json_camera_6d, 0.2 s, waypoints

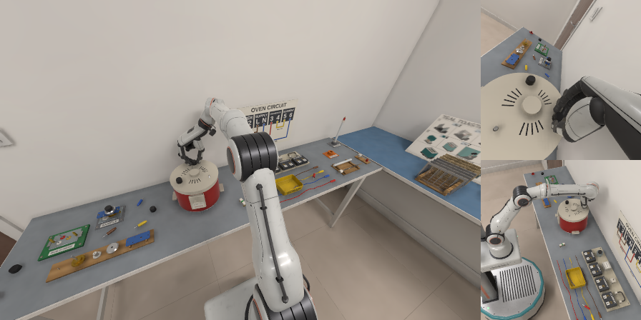R -239 3 822, 0 79 62, -99 7 -9, 17, tips 22 46 176, 34 85 178, 8 85 178, -14 61 80, -31 60 72. Camera 682, 0 -79 -61
{"arm": {"position": [-0.239, 0.003, 0.822], "rotation": [0.119, 0.612, -0.782, -0.993, 0.074, -0.094], "gripper": 0.017, "thumb": [0.022, 0.046, 0.176], "index": [0.034, 0.085, 0.178], "middle": [0.008, 0.085, 0.178], "ring": [-0.014, 0.061, 0.080], "little": [-0.031, 0.060, 0.072]}}

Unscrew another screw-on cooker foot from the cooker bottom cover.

{"arm": {"position": [-0.238, 0.002, 0.822], "rotation": [0.355, 0.563, -0.747, -0.935, 0.215, -0.282], "gripper": 0.002, "thumb": [0.021, 0.060, 0.172], "index": [0.032, 0.077, 0.176], "middle": [0.009, 0.078, 0.175], "ring": [-0.015, 0.061, 0.080], "little": [-0.031, 0.060, 0.072]}}
